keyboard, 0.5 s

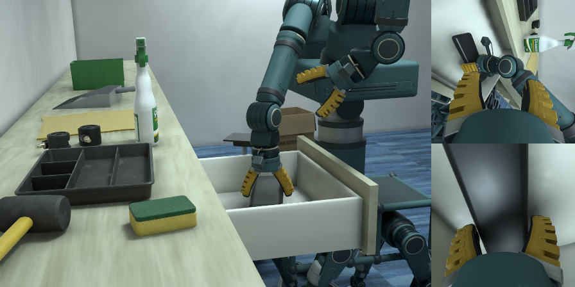R 114 443 1208, 3 100 -2, -99 3 14, 74. L 213 195 1162, -80 57 20, -46 -78 42, 64. Camera 485, -1 25 97, 100 4 0

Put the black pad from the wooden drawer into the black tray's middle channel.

R> a23 r78 s25 k8 e11 l14 x10 L> x1
